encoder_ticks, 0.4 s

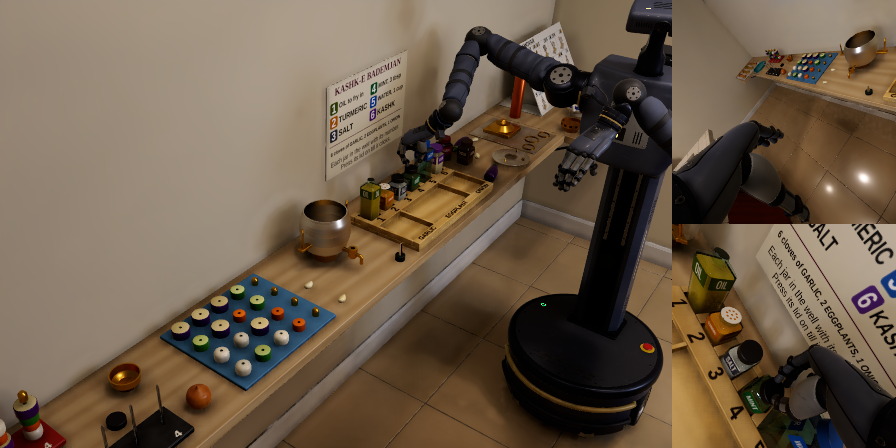R joints 53 108 -77 123 -134 72 -85, 316 -580 121, -12 -7 -99, 42 -91 1, 15, tips 15 31 125, 24 61 126, 6 62 126, -10 40 66, -21 39 60. L joints 86 18 -54 99 60 -102 45, 545 15 367, 0 0 -100, -93 37 0, 96, tips 15 12 123, 21 -106 124, 4 -106 125, -13 -107 122, -28 -104 102. Torso joints 675. Base. Camera 2115 491 1192, -67 -51 -53, -61 79 1
2648,3272,1170,3451,520,2870,1086,15,15,31,125,24,61,126,6,62,126,-10,40,66,-21,39,60,3025,2255,1437,3171,2731,892,2559,96,15,12,123,21,-106,124,4,-106,125,-13,-107,122,-28,-104,102,675,0,0,2048

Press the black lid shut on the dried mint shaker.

2644,3268,1165,3448,514,2866,1092,12,15,33,125,24,60,126,6,60,126,-10,41,65,-21,39,60,3025,2255,1436,3170,2731,892,2559,96,15,12,123,21,-106,124,4,-106,125,-13,-107,122,-28,-104,102,675,0,0,2048
